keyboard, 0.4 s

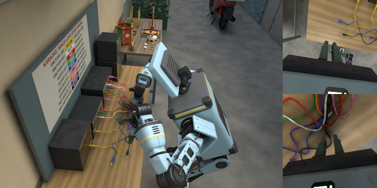R -1 1120 1297, -14 99 9, 56 1 83, 22. L -19 875 766, -23 97 2, 9 0 100, 12. Base. Camera 1934, 2 60 80, 100 -4 0

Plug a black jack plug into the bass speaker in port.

R> a1 f20 w1
